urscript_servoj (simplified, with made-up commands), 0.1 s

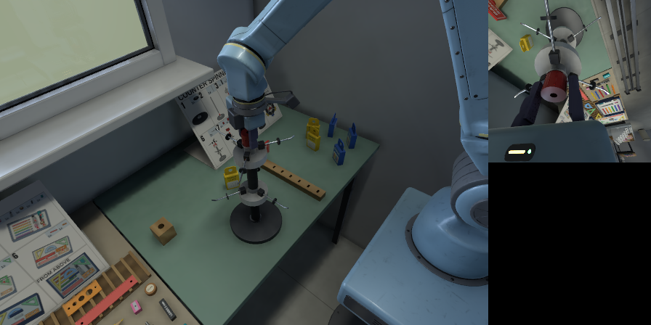R joints -13 21 4 115 -15 51 -65, 474 125 333, 0 0 -100, -94 33 0, 41. Torso joints 575. Base. Camera 126 475 738, 54 -49 -69, -73 -68 -8
servoj([-0.2327, 0.3648, 0.0749, 2.0112, -0.2701, 0.8926, -1.1424])
rq_move(108)
set_torso([0.575])
set_base([0.000, 0.000, 0.0000])

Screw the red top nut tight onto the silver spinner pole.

servoj([-0.1593, 0.3587, 0.1413, 2.0231, -0.3028, 0.8905, -1.5824])
